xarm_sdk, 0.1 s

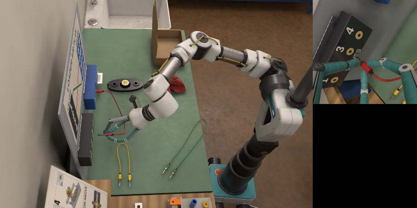R 739 159 253, 72 9 -69, -69 -8 -72, 15, tips 0 -18 200, 11 5 200, -11 5 200. Camera 591 760 1314, -3 -59 -81, -100 -6 7
arm.set_servo_cartesian([739.1, 158.9, 252.9, -133.8, 0.1, -83.0])
arm.set_gripper_position(75)
arm.move_thumb(0.0, -18.0, 200.0)
arm.move_index(11.2, 5.5, 199.9)
arm.move_middle(-10.9, 4.9, 199.7)

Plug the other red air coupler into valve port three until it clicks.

arm.set_servo_cartesian([739.1, 159.0, 253.0, -133.7, 0.1, -83.0])
arm.set_gripper_position(0)
arm.move_thumb(0.0, -18.1, 199.3)
arm.move_index(1.2, 4.3, 196.7)
arm.move_middle(-1.0, 4.2, 196.9)
